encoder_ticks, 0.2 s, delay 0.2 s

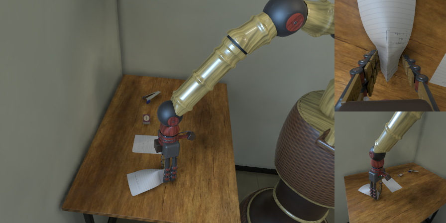R joints -65 41 31 68 0 40 -5, 320 614 28, 0 1 -100, 94 -34 0, 48. Torso joints 218. Camera -174 1039 834, 60 -50 -62, -62 -78 3
1312,2516,2396,2822,2048,2498,1989,48,218

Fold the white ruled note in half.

1312,2537,2380,2796,2049,2521,1994,106,218
